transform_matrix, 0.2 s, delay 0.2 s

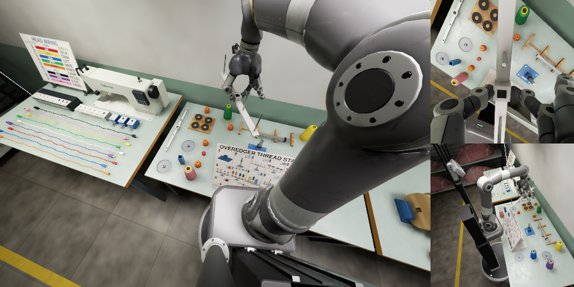R 504 109 1151, -2 6 -100, 37 -93 -6, 23, tips 0 -25 175, 30 103 173, 0 22 178, -30 103 173. Base. Camera 8 163 1568, 51 4 -86, 9 -100 0
matrix: 0.929 0.370 -0.015 0.504 0.370 -0.927 0.059 0.109 0.008 -0.061 -0.998 1.151; gripper: 0.023; thumb: 0.000 -0.025 0.175; index: 0.030 0.103 0.173; middle: 0.000 0.022 0.178; ring: -0.030 0.103 0.173
base: 0.000 0.000 0.000

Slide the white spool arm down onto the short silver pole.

matrix: 0.692 0.721 -0.041 0.485 0.722 -0.691 0.040 0.048 0.001 -0.057 -0.998 1.075; gripper: 0.008; thumb: 0.000 -0.001 0.166; index: 0.030 0.109 0.170; middle: 0.000 -0.014 0.160; ring: -0.030 0.109 0.170
